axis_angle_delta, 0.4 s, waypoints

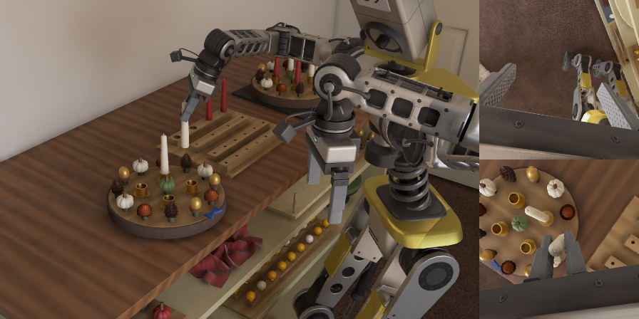R 460 -307 208, 42 0 -91, 0 -100 0, 15. L 296 341 356, 0 0 -100, 0 -100 0, 110. Base. Camera 608 1184 914, -17 -86 -49, -98 18 3

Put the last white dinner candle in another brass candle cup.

right position: -0.7 10.4 -1.4; rotation: 0.89 0.21 0.40 0.1; gripper: 0.0
left position: 0.0 0.0 0.0
base: 0.0 0.0 0.0
